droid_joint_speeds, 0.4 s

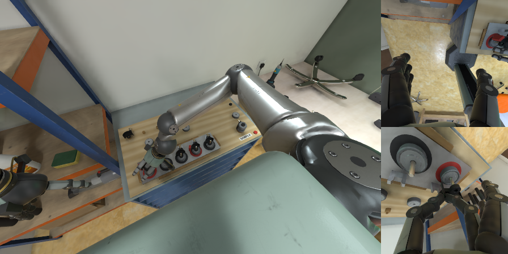R joints 81 24 -106 123 -52 -33 50, 403 49 950, 24 40 -88, -62 77 18, 0, tips 0 -8 143, 23 78 145, 0 5 146, -23 80 144. L joints 138 68 -129 142 -81 15 -111, 347 314 1105, 0 0 -100, 0 -100 0, 126, tips 0 76 145, 23 -74 147, 0 -74 147, -23 -74 147. Torso joints 833. Base. Camera 120 -30 1550, 52 -25 -81, -43 -90 0

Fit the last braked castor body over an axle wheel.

[-0.01, 0.00, -0.01, -0.01, 0.02, -0.01, -0.02, 1.00, 0.000, 0.000, 0.000, 0.000, 0.000, 0.000, 0.000, 0.000, 0.000, 0.000, 0.000, 0.000, 0.00, 0.00, 0.00, 0.00, 0.00, 0.00, 0.00, 0.00, 0.000, 0.000, 0.000, 0.000, 0.000, 0.000, 0.000, 0.000, 0.000, 0.000, 0.000, 0.000, 0.000, 0.000, 0.000, 0.000]
